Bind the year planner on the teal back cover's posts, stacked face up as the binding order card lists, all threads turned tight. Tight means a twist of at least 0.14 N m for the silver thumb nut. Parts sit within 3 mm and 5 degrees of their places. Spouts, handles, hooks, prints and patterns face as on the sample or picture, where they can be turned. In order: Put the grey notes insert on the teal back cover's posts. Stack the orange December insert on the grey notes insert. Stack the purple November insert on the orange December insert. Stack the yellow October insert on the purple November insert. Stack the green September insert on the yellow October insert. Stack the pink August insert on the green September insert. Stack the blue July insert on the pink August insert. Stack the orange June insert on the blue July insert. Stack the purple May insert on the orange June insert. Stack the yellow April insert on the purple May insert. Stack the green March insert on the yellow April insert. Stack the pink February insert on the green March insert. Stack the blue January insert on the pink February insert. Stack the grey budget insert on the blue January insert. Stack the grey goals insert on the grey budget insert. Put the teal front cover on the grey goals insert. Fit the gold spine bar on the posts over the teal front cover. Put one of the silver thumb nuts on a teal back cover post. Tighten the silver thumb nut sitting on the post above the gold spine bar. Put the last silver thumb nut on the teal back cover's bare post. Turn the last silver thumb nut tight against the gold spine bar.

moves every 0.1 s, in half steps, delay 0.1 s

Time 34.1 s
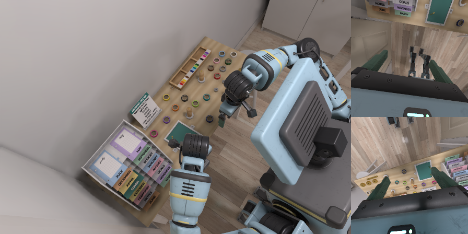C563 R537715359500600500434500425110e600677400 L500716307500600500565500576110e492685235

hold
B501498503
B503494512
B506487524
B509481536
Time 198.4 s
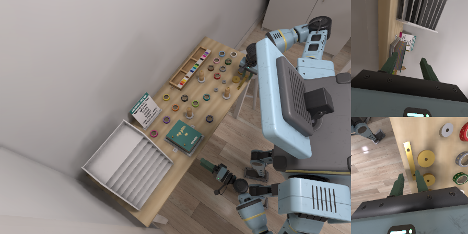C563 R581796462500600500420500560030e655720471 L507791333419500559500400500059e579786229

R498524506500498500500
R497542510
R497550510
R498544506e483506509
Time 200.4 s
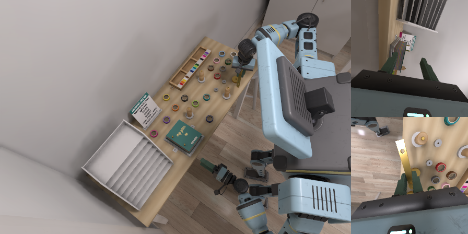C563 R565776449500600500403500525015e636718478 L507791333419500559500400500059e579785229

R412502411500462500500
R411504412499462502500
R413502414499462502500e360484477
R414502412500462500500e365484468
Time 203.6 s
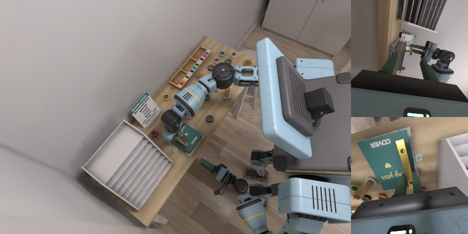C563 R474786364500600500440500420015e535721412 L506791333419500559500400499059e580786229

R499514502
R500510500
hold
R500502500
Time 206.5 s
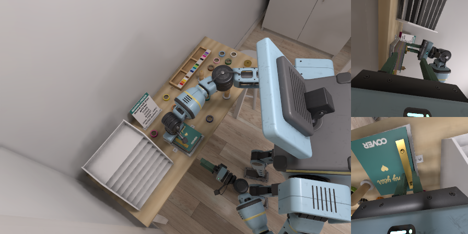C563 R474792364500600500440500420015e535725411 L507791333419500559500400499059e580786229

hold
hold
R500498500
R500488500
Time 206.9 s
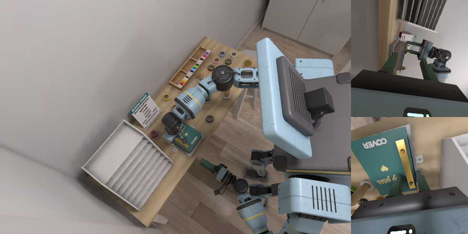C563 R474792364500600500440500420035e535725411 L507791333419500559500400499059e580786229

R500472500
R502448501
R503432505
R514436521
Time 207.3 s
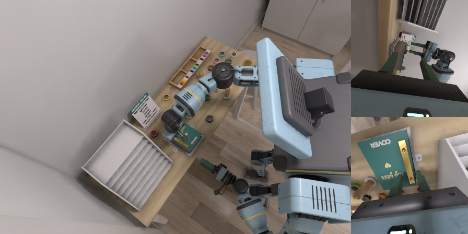C563 R474786364500600500441500420035e535721412 L507791333419500559500400499059e580786229

R530454539
R546476564
R560496583e536484602
R570506596
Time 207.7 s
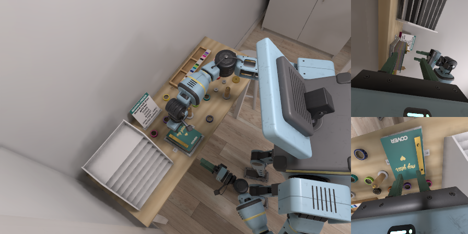C563 R482775375499600500441499420035e538715424 L507791333419500559500400499059e580786229

R573508598
R573508598
R575510599
R575508599
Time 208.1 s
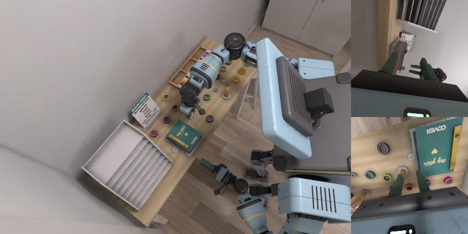C563 R497777396499600500440499420035e550714448 L507791333419500559500400499059e580786229

R575508599
R573508598
R573508598e595498564
R573510598e602498558
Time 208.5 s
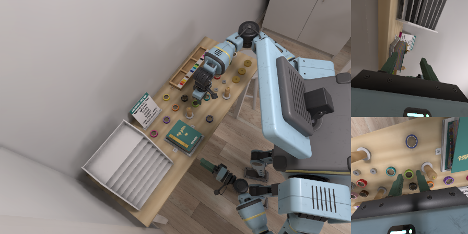C563 R513779417499600500440499420035e569715466 L507791333419500559500400499059e580786229

R571516597e600506548
R568534592e597512538
R564554583
R549560567
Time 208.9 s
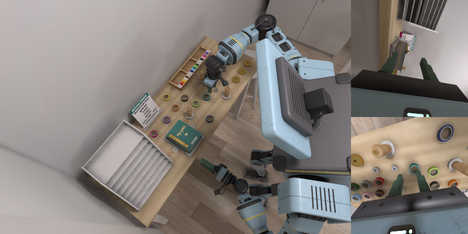C563 R528784438499600500440499420035e591716477 L507791333419500559500400499059e580786229

R537568550
R521550532501500498500
R512530517
R505514507
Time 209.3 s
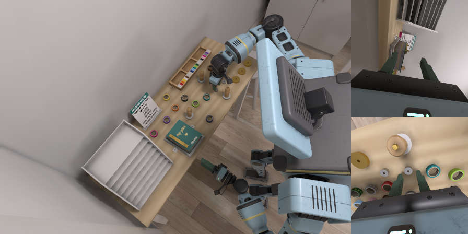C563 R535796447500600500440500420035e602720479 L507791333419500559500400499059e580786229

R502506501
hold
hold
hold
R499510502
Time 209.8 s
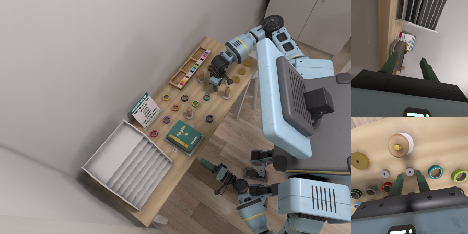C563 R536797448500600500440500420035e602720479 L507791333419500559500400499059e580786229

R498522503
R498534503
R498540503
R499536502
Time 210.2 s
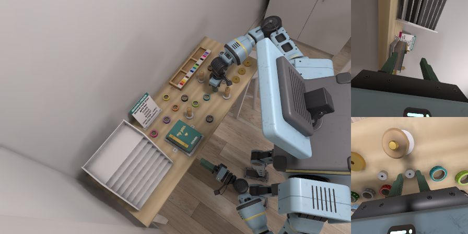C563 R535803448500600500440500420035e601721479 L507791333419500559500400499059e580786229

R499524502500500500480
R500512500
hold
hold
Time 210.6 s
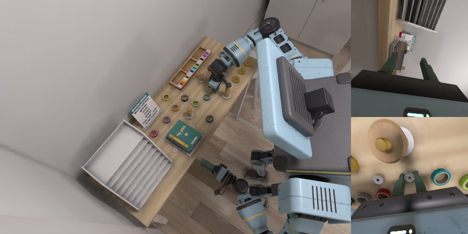C563 R535807448500600500440500420024e600723479 L507791333419500559500400499059e580786229

R503504502
R502494501
R500478500
R495446493500494500500
R491420488500488500500
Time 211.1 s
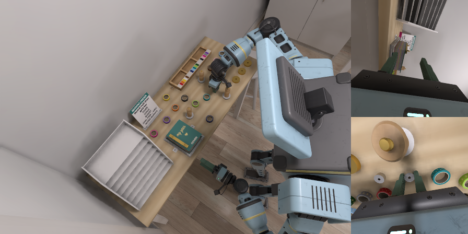C563 R535805448500600500440500420024e600723479 L507791333419500559500400499059e580786229

R484404475500482500500e494470501
R475402460500476500500e475470496
R461418439500472500500e449474488
R451442420498470499500e423478478
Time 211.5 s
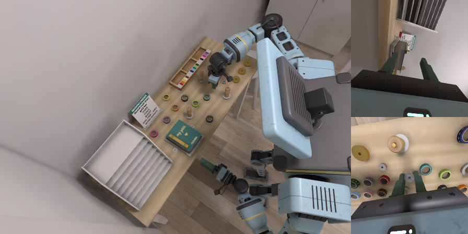C563 R532786443499600500451500413024e599717479 L507791333419500559500400499059e580786229

R440470405500470500500e400484465
R436490397500470500500e393492454
R435498395500470500500e392496443
R435500395500470500500
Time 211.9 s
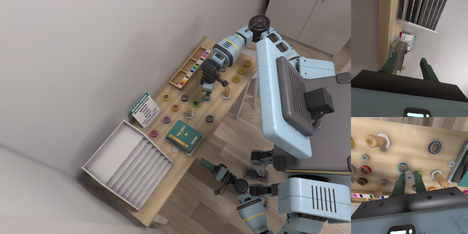C563 R520778423500600500472500404024e579714472 L507791333419500559500400499059e580786229

R436504394500470500500
R436502394499470502500
R435504395499470502500
R435506395499470502500e422502408
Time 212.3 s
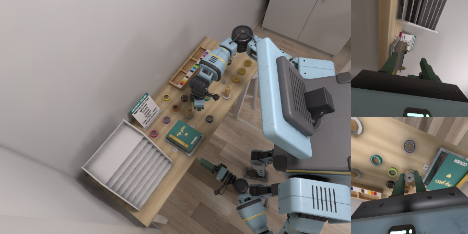C563 R506778400501600500495500400024e558714456 L507791333419500559500400499059e580786229

R435512395499470502500
R437516399500472503500
R444520410502474501500
R454522426500478500500
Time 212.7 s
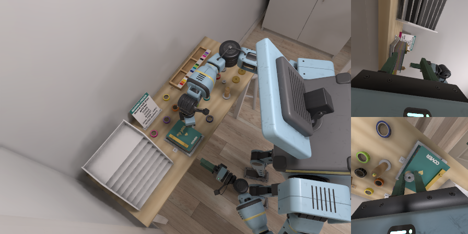C563 R492780378500600500517500401024e542716436 L507791333419500559500400499059e580786229

R467518448499488502500
R481512470
R491510488
R497508498
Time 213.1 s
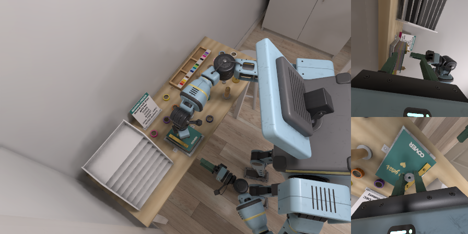C563 R485784366500600500527500404024e537719422 L506791333419500559500400499059e580786229

hold
R500502500
hold
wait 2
R503500490
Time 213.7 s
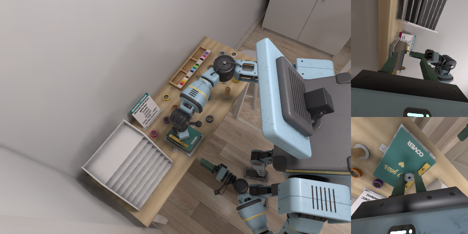C563 R484785365500600500526500404024e537720421 L507791333419500559500400499059e580786229

R506500477
R507500462
R508502458
R507506465
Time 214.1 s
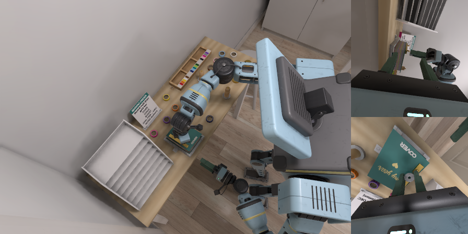C563 R485785359500600500526500404024e536720418 L507791333419500559500400499059e580786229

R504508478
R503510490
R501512498
R500514500
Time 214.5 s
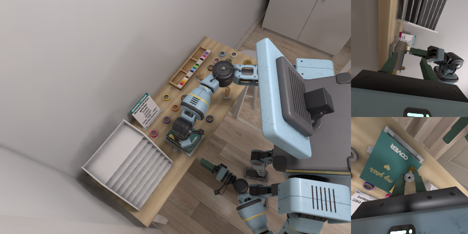C563 R486787355500600500526500404024e535721414 L507791333419500559500400499059e580786229

R500512500
R500506500
hold
hold
R500504500500542500500
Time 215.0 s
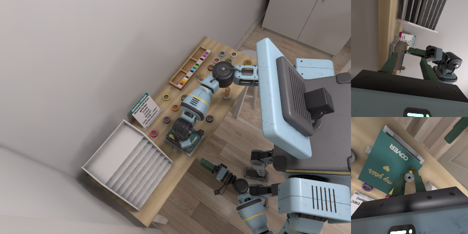C563 R486788355500600500526500404023e535722414 L507791333419500559500400499059e580786229

R500504500500586500500
R500504500500606500500e500496497
R501504498500608500500
R500504497500606500500
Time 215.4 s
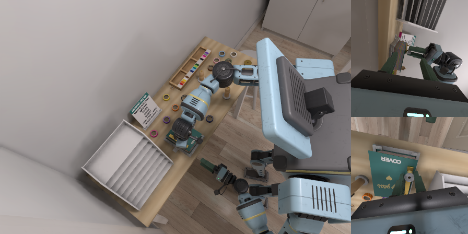C563 R486788355500600500467500406023e535722414 L507791333419500559500400499059e580786229

R500504497500606500500
R501504498499606502500
R501504498499606502500
R500504497500606500500
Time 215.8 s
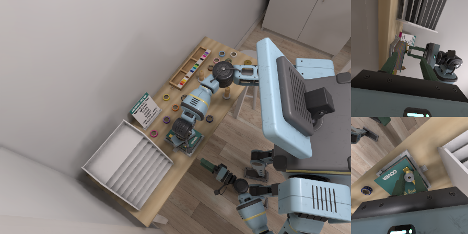C563 R486788356500600500410500456023e535722414 L507791333419500559500400499059e580786229

R500504497499606502500
R500504497499608502500e498496499
R498504499499608502500
R498504499499606502500
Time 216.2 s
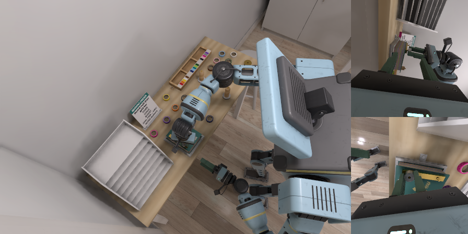C563 R486789355500600500406500533023e535722414 L507791333419500559500400499059e580786229

R498504499499606502500
R498502499499606502500
R498502499499606502500
R498502499500608503500
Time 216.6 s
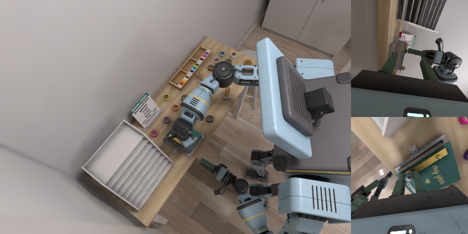C563 R486789355500600500456500590023e535722414 L507791333419500559500400499059e580786229

R497502500502608501500
R497502500500606500500e500494500
R499502502499606502500
R499502502502606501500
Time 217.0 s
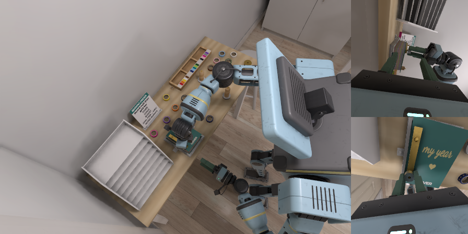C563 R486789355500600500533500594023e535722414 L507791333419500559500400499059e580786229

R499502502502606501500
R499502502500606500500
R499502502500606500500
R500502503502606501500
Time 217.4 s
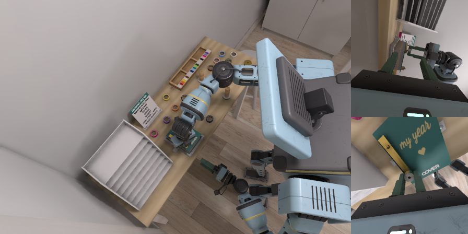C563 R486789355500600500590500543023e535721414 L507791333419500559500400499059e580786229

R500502503500600500511
R500502503500564500500
hold
hold
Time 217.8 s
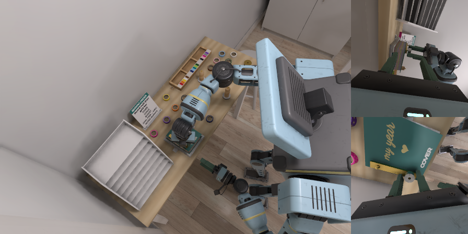C563 R486789355500600500599500487034e535722414 L507791333419500559500400499059e580786229

hold
hold
R501500498500454500500
R500500500500408500500
R500500500500388500500
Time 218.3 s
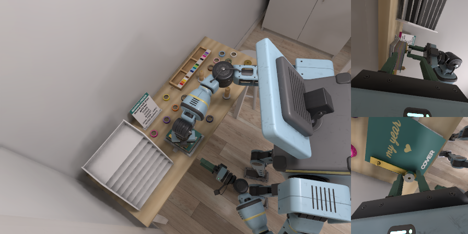C563 R486789355500600500600500500034e535722414 L507791333419500559500400499059e580786229

R500500500500388500500
R500500500500388500500
R498500499500388500500
R498500499500388500500e500492497
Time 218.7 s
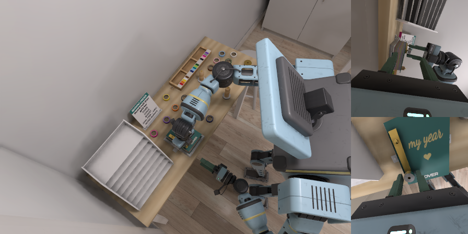C563 R486789355500600500560500580034e535722414 L507791333419500559500400499059e580786229

R500500500500388500500
R500498500502386501500
R500500500500386500500
R500500500500388500500
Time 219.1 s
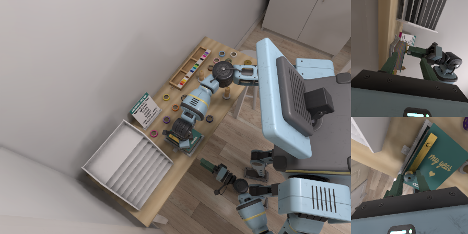C563 R486789355500600500480500598034e535721414 L507791333419500559500400499059e580786229

R500502500500388500500
R501500498500388500500
R500500500501388498500
R500500500501388498500
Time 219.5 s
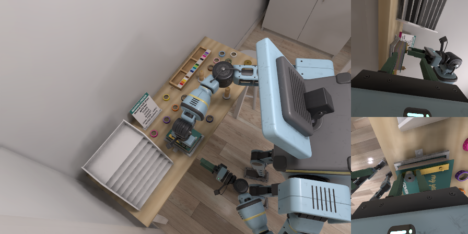C563 R486789355500600500414500551034e535722414 L507791333419500559500400499059e580786229

R500500500500388500500
R500498500500388500500
R500500500500386500500
R500500500500386500500
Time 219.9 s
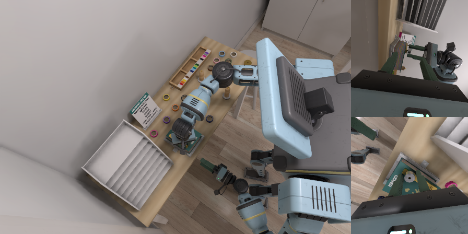C563 R486789355500600500404500471034e535722414 L507791333419500559500400499059e580786229

R500500500500388500500
R500498500500388500500
R500500500501388498500
R500500500501388498500
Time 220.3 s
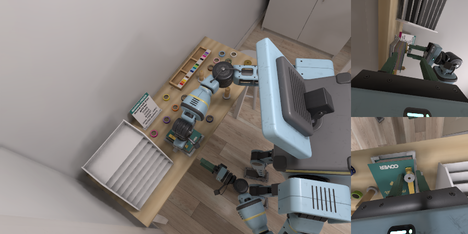C563 R486789355500600500458500409034e535722414 L507791333419500559500400499059e580786229

R500500500500388500500
R500500500500388500500
R500500500500394500500
R500500500500434500500
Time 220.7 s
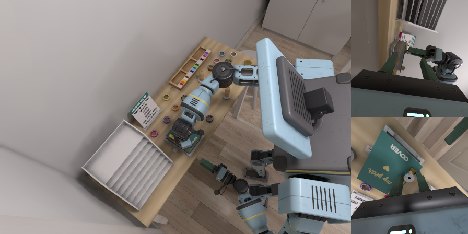C563 R486789355500600500538500408034e535722414 L507791333419500559500400499059e580786229

R500500500500476500500
hold
R500500500500500500480
hold
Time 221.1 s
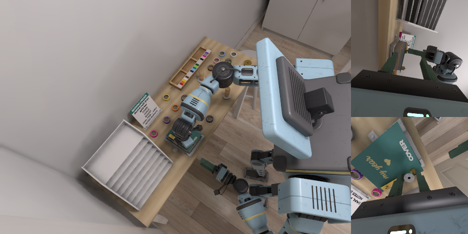C563 R486789355500600500556500417034e535722414 L507791333419500559500400499059e580786229

hold
hold
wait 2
R500500500500546500500e498492499
R500500500500592500500
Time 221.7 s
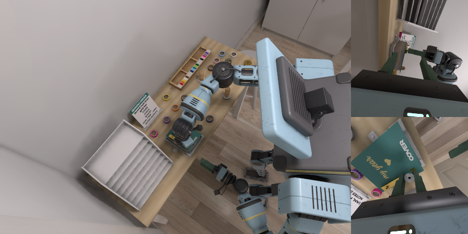C563 R486789355500600500556500417024e535722414 L507791333419500559500400499059e580786229

R500500500500612500500
R500500500500612500500
R500500500500612500500
R500500500500612500500
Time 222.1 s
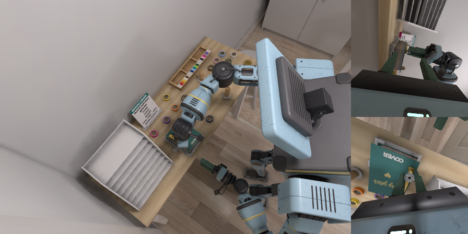C563 R486789355500600500484500401024e535722414 L507791333419500559500400499059e580786229

R500500500500614500500
R500500500500614500500
R500500500499612502500
R500500500499612502500
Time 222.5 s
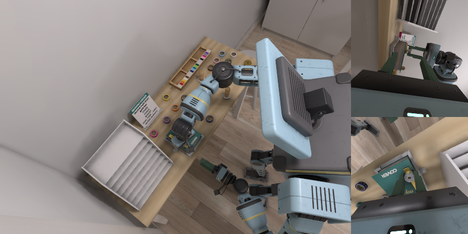C563 R486789355500600500416500446024e535722414 L507791333419500559500400499059e580786229

R500500500500612500500e500494497
R500500500500612500500
R500500500500614500500
R500500500500614500500
